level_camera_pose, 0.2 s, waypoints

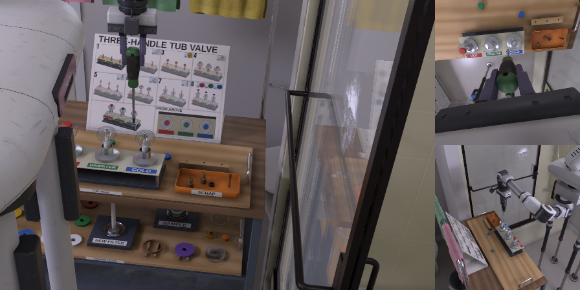R -168 508 1208, -1 100 -1, 100 1 6, 31. Base. Camera 1700, 3 52 85, 100 -7 0
R458627552499600499600501506031 B500500500

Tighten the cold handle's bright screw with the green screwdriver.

R464627551500600500579500562021
